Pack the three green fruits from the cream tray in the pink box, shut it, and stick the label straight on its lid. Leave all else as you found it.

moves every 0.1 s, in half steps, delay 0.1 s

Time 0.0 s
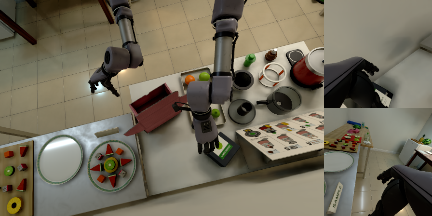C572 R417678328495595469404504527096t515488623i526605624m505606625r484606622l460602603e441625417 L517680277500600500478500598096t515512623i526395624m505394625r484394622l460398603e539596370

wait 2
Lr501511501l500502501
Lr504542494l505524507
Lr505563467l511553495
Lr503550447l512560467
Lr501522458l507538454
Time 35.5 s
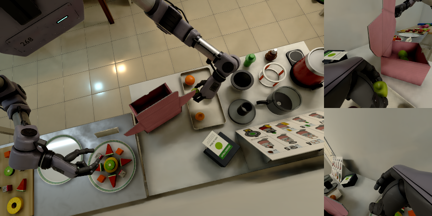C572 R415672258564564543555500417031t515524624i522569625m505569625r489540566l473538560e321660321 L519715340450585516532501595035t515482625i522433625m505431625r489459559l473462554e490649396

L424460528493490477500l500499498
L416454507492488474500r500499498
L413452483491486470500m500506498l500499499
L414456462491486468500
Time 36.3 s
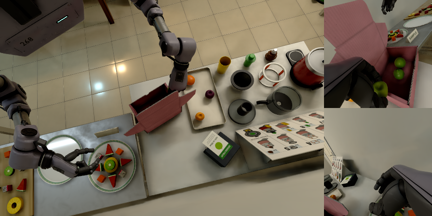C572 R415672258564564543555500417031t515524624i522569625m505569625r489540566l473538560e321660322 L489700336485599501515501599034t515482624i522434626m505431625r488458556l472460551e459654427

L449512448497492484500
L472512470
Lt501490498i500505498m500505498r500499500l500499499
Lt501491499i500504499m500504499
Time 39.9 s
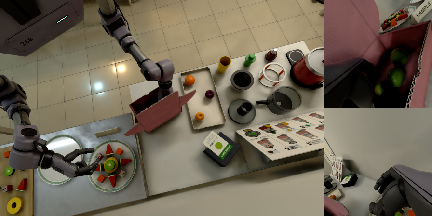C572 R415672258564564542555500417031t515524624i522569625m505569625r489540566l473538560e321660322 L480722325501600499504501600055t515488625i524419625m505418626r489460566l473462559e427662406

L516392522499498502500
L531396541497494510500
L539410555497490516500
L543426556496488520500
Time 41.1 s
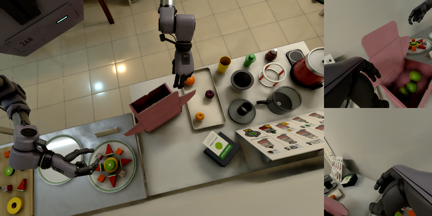C572 R415672258564564543555500417031t515524624i522569625m505569625r489540566l473538560e321660321 L497679341476596489484507598055t515488625i524419625m505418626r489460566l473462559e493612448

L552456435490478530500
L545464424490476530500
L532474414490478532500
L527478408490478532500
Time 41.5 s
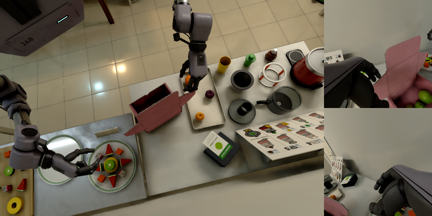C572 R415672258564564542555500417031t515524624i522569625m505569625r489540566l473538560e321660322 L506670330459589479468508594055t515488625i524419625m505418626r489460566l473462559e498616441

L527480404490478532500
L524482399490478532500
L519484395493480529500
L513484389493480527500
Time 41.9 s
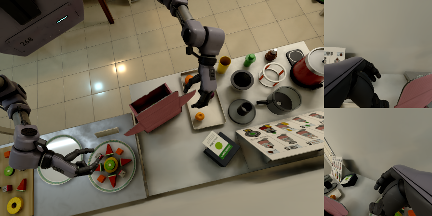C572 R415672258564564542555500417031t515524624i522569625m505569625r489540566l473538560e321660322 L511665310443575465453505588055t515488625i524419625m505418626r489460566l473462559e489643420

L493484393493482523500
L467486405495488515500
L465490434498492508500
L482496471499496502500
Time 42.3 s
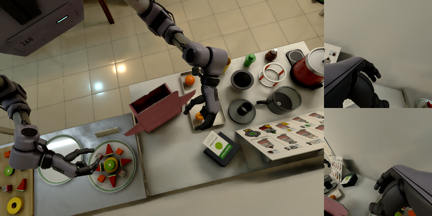C572 R415672258564564542555500417031t515524624i522569625m505569625r489540566l473538560e321660322 L510661287436562455443500582055t515488625i524419625m505418626r489460566l473462559e479656392

hold
hold
hold
hold
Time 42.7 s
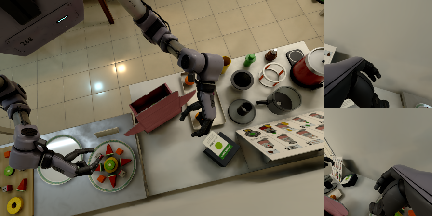C572 R415672258564564542555500417031t515524624i522569625m505569625r489540566l473538560e321660322 L507661284436562454441500581055t515488625i524419625m505418626r489460566l473462559e475658388

B499502500
B495508498
B487518496
B479529493
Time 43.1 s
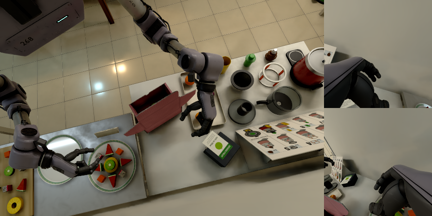C572 R415672259564564542555500417031t515524624i522569625m505569625r489540566l473538560e322660323 L508661284436562454441500581055t515488625i524419625m505418626r489460566l473462559e476658389

L502500507 B471539491
B466547489
B463551488
B461553487
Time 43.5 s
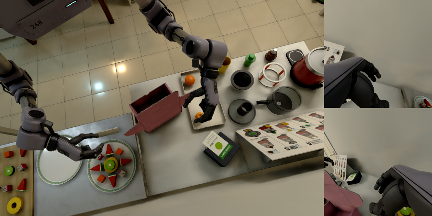C572 R418672276565564541553500415031t515524624i522569625m505569625r489540566l473538560e326660341 L511661299435562455443500582055t515488625i524419625m505418626r489460566l473462559e482658404

B462552487
B464550488
B469543490
B475534492
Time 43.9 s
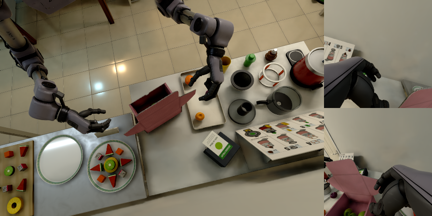C572 R424672300566564539550500413031t515524624i522569625m505569625r489540566l473538560e334660369 L517661320434562458446500584055t515488625i524419625m505418626r489460566l473462559e492658426

B483523494
B491512496
hold
hold
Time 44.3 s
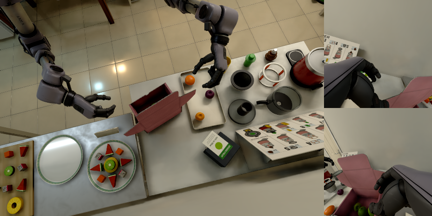C572 R427672313567564537548500413031t515524624i522569625m505569625r489540566l473538560e338660383 L521661331433562459448500585055t515488625i524419625m505418626r489460566l473462559e498658437

hold
hold
hold
hold
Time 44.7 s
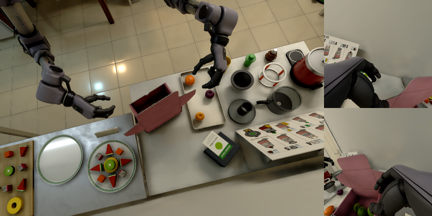C572 R426672312567564537548500413031t515524624i522569625m505569625r489540566l473538560e338660383 L521661330433562459448500585055t515488625i524419625m505418626r489460566l473462559e497658436

R504504499500498500500 L496496499m500501500
R524532504504490506500 L474482490497500497500t500496500i500504500m500504500
R548560509508482513500 L450466478491500495500t500493500i499507500m500508500
R562570509510476516500 L440454470487500494500t500490500i500505500m500505500
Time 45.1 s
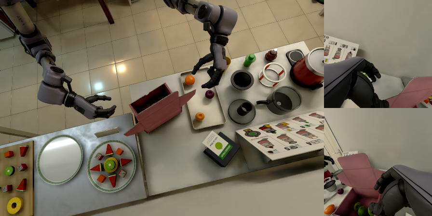C572 R428675312565565540551502414031t515524624i522569625m505569625r489540566l473538560e342661383 L519660329433562459448501585053t515487625i524419625m505420626r489460566l473462559e496658435

R560570509510474516500 L442452471487500494500t500496500i500505500m500505500
R546578506508478513500 L441466466487502494500t500496500i500505500m500504500
R530580505505486510500 L443486467489502494500t500498499i500502499m500503499
R513554504503494505500 L463498478t501492499i500504500m500504499r500500498l500500498
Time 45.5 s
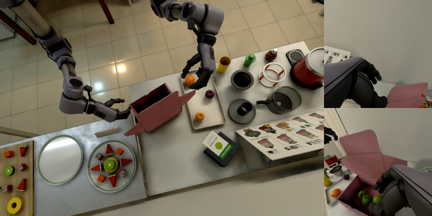C572 R439690315551567554564513424031t515524624i522569625m505569625r489540566l473538560e364665380 L507651323436561453448511585038t515480625i523427625m505427626r489460566l473462559e482662426

R504522501 Lt500500499i500500501m500501500r500499500l500501500
L500500500t500497500i500502500m500502500r500500499
Lt500503501i500499500m500499501r500500501l500500501
hold
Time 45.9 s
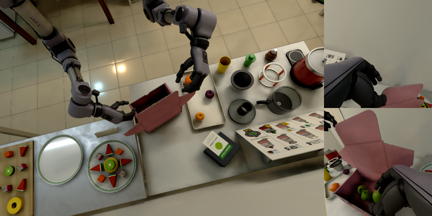C572 R441697315548568556566515426031t515524624i522569625m505569625r489540566l473538560e367665380 L502651320437561452449514585032t515476624i523429626m505430625r489460565l473463559e475662422

Li500499500m500499500
hold
hold
R498500499
hold
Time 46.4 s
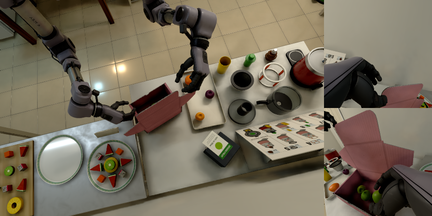C572 R441697315548568556565515426031t515524624i522569625m505569625r489540566l473538560e367665380 L502651320437561452449514585034t515478625i523429625m505429625r489460566l473462559e475662422

hold
hold
R500514500 L489512490t500495500i500503500m500503500
R500528500 L476522482t500494500i500505500m500505500
R500532500 L473526481t500494500
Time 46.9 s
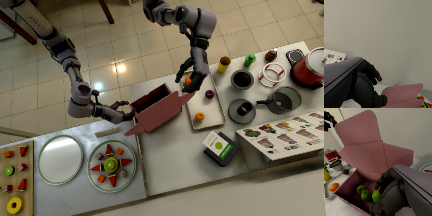C572 R441698315548568556565515426031t515524624i522569625m505569625r489540566l473538560e367665380 L502651320437561452449514585033t515477625i523429625m505430625r489460566l473462559e474662421

R500526500 L476522484t500494500i500505500m500505500
R502520501 L482520486t500495500i500505500m500505500
R500516500 L482518486t500495500i500505500m500505500
L489510490t500495500i500505500m500505500
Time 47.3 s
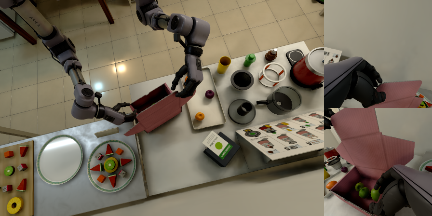C572 R441703315548568556565515426031t515524624i522569625m505569625r489540566l473538560e367665380 L497656316437561452449514585019t515469625i522436625m505436625r489460566l473462559e466662418

L497504497t500495500i500505500m500505500
L500500500t500495500i500505500m500505500
Lt500494500i500505500m500505500
Lt500494500i499505500m500505500
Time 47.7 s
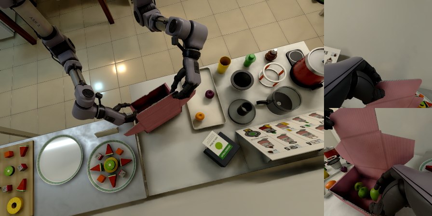C572 R441704315548568556565515426030t515524624i522569625m505569625r489540566l473538560e367665380 L495658315437561452449514585006t515463625i521442625m505442625r489460566l473462559e464662417

Rm500501500 Li499506500m500505500
Lt500493498i500503499m500502499
Rm500502501 Lt502482493i499508496m500506496r500500498l500500498
Lt503472487i499512494m500510493r500500497
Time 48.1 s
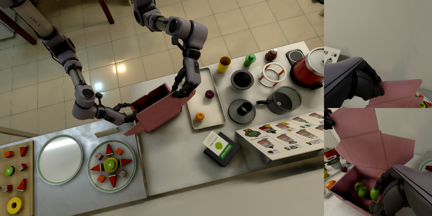C572 R441704315548568556565515426030t515524624i522569625m505569625r489540566l473538560e367665380 L495657315437561452449514585000t515460626i521445626m505446626r489460566l473462559e464662417

Lt504472486i499515493m500512493l500500497
L500500500499498497500i499516493m500513493r500500497
L499500502488498492500r500500497l500500498
L499500504477500486500l500500498
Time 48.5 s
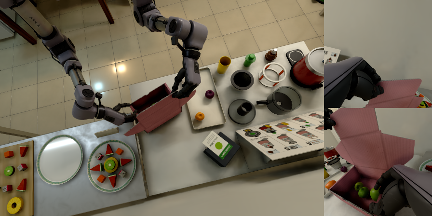C572 R441704315548568556565515426030t515524624i522569625m505569625r489540566l473538560e367665380 L495658315437561452449514585000t515457624i521445625m505446625r489460563l473462556e464662416

L498502506472500483500r500500497l500500498
Rm500502501 L499502504470500482500
L499504504471500484500t503473487r500499497l500499498
L501506503473500485500
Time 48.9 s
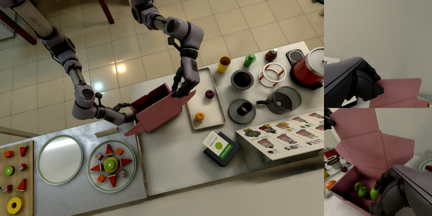C572 R441704315548568556565515426030t515524624i522569625m505569625r489540566l473538560e367665380 L495658315444558441451534580000t516457624i521444626m505447624r489460559l473462554e461663423

L502508501473500485500
L501512498474500483500i498519492m500511494r500499499l500499498
L500518500472500483500
Rm500503501 L499524502468500481500
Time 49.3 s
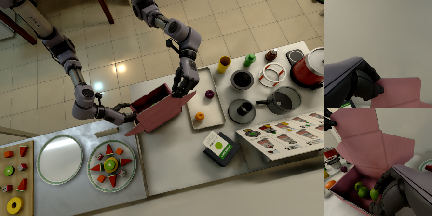C572 R441704315548568556565515426030t515524624i522569625m505569625r489540566l473538560e367665380 L495658314450552431456554572000t517457624i521442626m505448624r488459557l473461552e462664429

L497530503469500479500t500476488i498521491r500499499l500499499
L497536503469500479500
L497544503472500483500t499478489i498523490l500499500
L497548503476500484500
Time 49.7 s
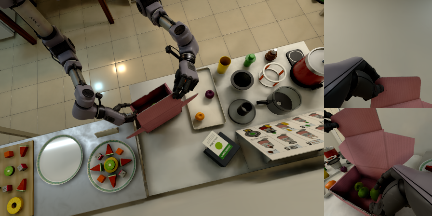C572 R441704315548568556565515426030t515524624i522569625m505569625r489540566l473538560e367665380 L496661314457541420465575557000t518454623i521441627m505446625r488457556l472460550e467665435

Rm500504501 L497546503476500484500t499479490m500515493
L499544504477502486500t501477489i498520491m500515492
L499542504479502487500i499518493
L499544504481500488500
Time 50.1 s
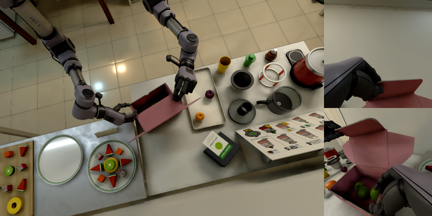C572 R441704315548568556565515426030t515524624i522569625m505569625r489540566l473538560e367665380 L495668314461530413474587542000t515457624i521445625m505444626r488457556l472460551e474664437

Rm500504501 L499544504483500488500t503474488i499515494
L499546504482502490500
L499542504484502491500i499513494m500518491
L498540506486502491500t505473487m500518492
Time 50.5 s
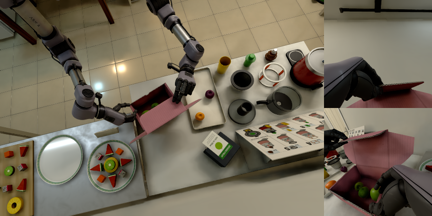C572 R441704315548568556565515426030t515524624i522569625m505569625r489540566l473538560e367665380 L495675314464521409482594529000t513458624i521447625m505442626r488457556l472460551e479663433

L498540508488502492500
L497538510492502493500
L497530510497502495500t508474487i499512494m500520490
hold
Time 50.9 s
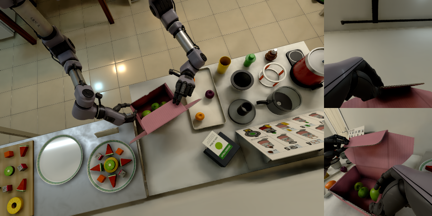C572 R441704315548568556565515426031t515524624i522569625m505570625r489540566l473538560e367665380 L495680314465511407488598516000t511458624i521447625m505439627r488457556l472460551e482662426

hold
Lt509475489m500522490
L497512510510502503500t507481492i499510496m500517493
L490496518517502507500t502493498i500503499m500506498
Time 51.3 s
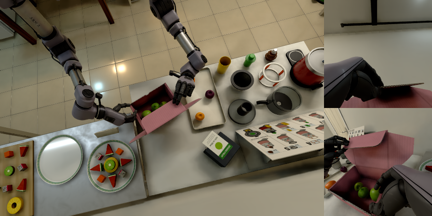C572 R441704315548568556565515426031t515524624i522569625m505570625r489540566l473538560e367665380 L495681314465510407490598515000t512457624i521447625m505438627r488457556l472460551e483661425

Rm500503502 L485478527525502512500t500500499i500499500m500499500
L482464530531502516500t500501500
L486452523531502516500m500499500
Rm500502501 L491452516527500515500t500501500i500499500m500499500
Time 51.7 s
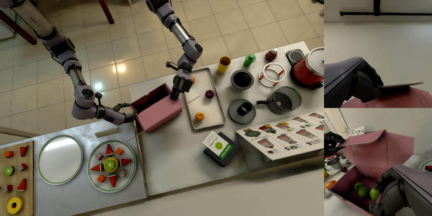C572 R441704315548568556565515426031t515524624i522569625m505571626r489540566l473538560e367665380 L492676319463522410482593530004t511459624i521445625m505437627r488457556l472460551e477664436

L492458512523500514500t500503500i500497500m500497500
L493464510522500516500t501508500i501493500m500495500r500501503l500501502
Rm500502501 L496464511522500516500t502512500i501490500m500493499r500501505l501502505
Rm500501500 L509468524523498514500t503513500i501489500m500492498r500501505l501503506
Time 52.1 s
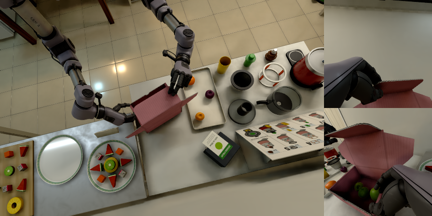C572 R441704315548568556565515426031t515524624i522569625m505570626r489540566l473538560e367665380 L491667322459533415472585546013t512464624i522440625m505433627r488458557l472460552e470665444

R501502503 L521472538521500513500m500495498r500501506l500502505
R501484503 L530470550525500514500m500499499r500501505l500501504
R501464498 L535468547528498517500t501502500m500502500r500501504
R491456476501506498500m500499500 L541488528529494522500m500503500
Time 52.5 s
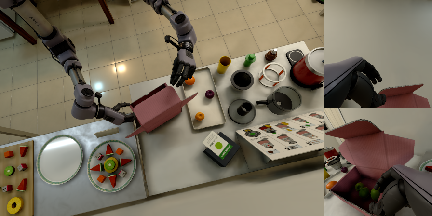C572 R441702315548568556565515426031t515524624i522569625m505571626r489540566l473538560e367665380 L495661330456543421464572559031t514475624i522431625m505427625r489459564l473463558e469664451

R482458452499514496500 L547516505528492524500
R475458441500520494500 L545528491529492526500
R471458440501522492500m500499500 L542526493529490526500
R472460443501524490500 L539524496529488526500
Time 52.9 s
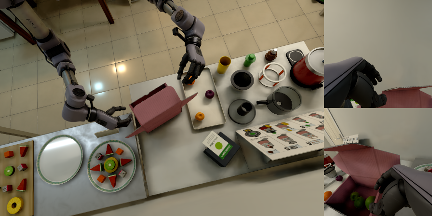C572 R437693306555566551558513419031t515524624i522569625m505570626r489540566l473538560e361665375 L504664332451550428450552570030t515475624i523430625m505430625r489460566l473463559e473663452

R474462443501526490500 L537524497530488524500
R477460442501526490500 L537524495531490527500
R481460441499526491500 L537522495529490526500
R488462439499524491500 L537524495530490524500
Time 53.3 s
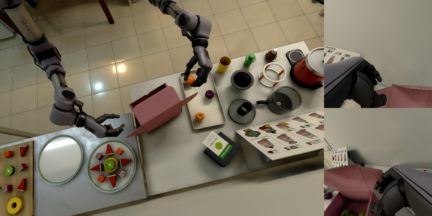C572 R433685294568562540544511411031t515524624i522569625m505570626r489540566l473538560e352663369 L512669332447555436438526574030t515475624i523430625m505430625r489460566l473463559e476664448

R495464437501522492500 L537528497530490524500
R513474439500516494500 L538536493530490524500
R528484446499512496500 L537538489528490524500
R527492469 L526526492518494514500
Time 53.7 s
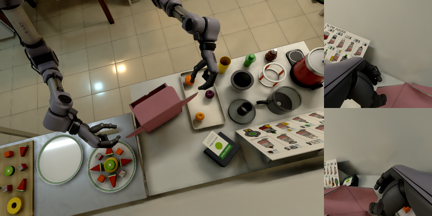C572 R433678281576558530532508406030t515524624i522569625m505570626r489540566l473538560e351661363 L519675331441557443430499572030t515475624i523430625m505430625r489460566l473463559e482663442

hold
hold
L497500501500500500500
hold
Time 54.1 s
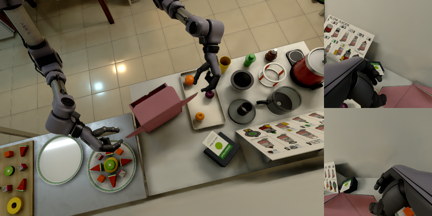C572 R436677278576558529530508405030t515524624i522569625m505570626r489540566l473538560e356662361 L521678330439558446429491570030t515475624i523430625m505430625r489460566l473463559e485662439

hold
R500502500
L501500498
R503500499
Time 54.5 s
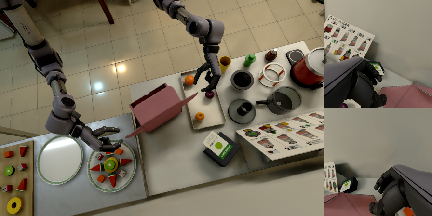C572 R436678278576558529530508405030t515524624i522569625m505570626r489540566l473538560e356662361 L522677330439558445429491570030t515475624i523430625m505430625r489460566l473463559e485662439

hold
hold
hold
R515510500504502501500t500504500i500497500m500496500 L492510485504500501500t500498500i500503500m500503500
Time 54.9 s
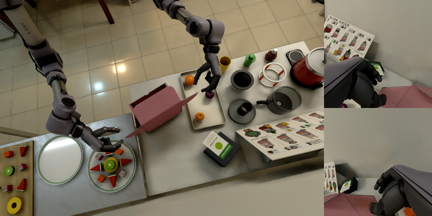C572 R436677278576558529530508405030t515524624i522569625m505570626r489540566l473538560e357662361 L522677330439558445429491570030t515475624i523430625m505430625r489460566l473463559e485662439

R529520501508502502500t500505500i500495500m500494500 L484518472505500504500t500496500i500504500m500504500
R535522503t500505500m500494500 L481520469505500504500i500504500m500504500
R530518505501500503500t500505500i500495500m500494500 L482520477t500497500i500504500m500504500
R526520510t500504500i500495500m500494500 L480522483t500497500i500504500m500504500
